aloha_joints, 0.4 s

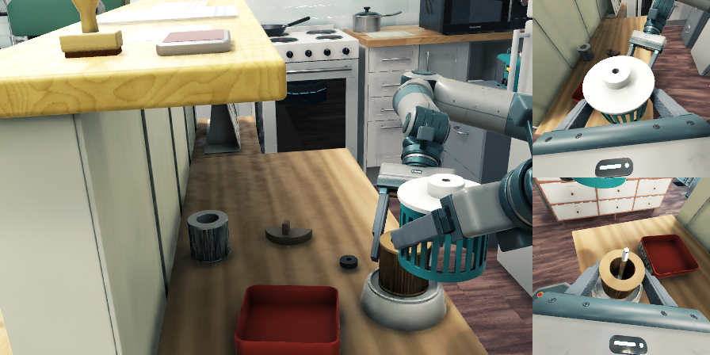R joints 95 56 -89 138 -101 44 22, 491 -67 100, 29 70 -65, 92 -39 0, 84. L joints 64 37 -19 130 -82 91 11, 489 102 237, 24 -77 -59, -95 -31 1, 106. Torso joints 607. Camera 694 722 562, 2 -93 -36, -100 -1 -5
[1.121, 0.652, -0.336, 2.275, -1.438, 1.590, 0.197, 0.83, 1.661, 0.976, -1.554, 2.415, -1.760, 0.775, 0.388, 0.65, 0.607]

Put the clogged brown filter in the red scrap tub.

[1.121, 0.652, -0.335, 2.276, -1.437, 1.590, 0.198, 0.79, 1.719, 0.973, -1.515, 2.401, -1.661, 0.807, 0.369, 0.61, 0.607]
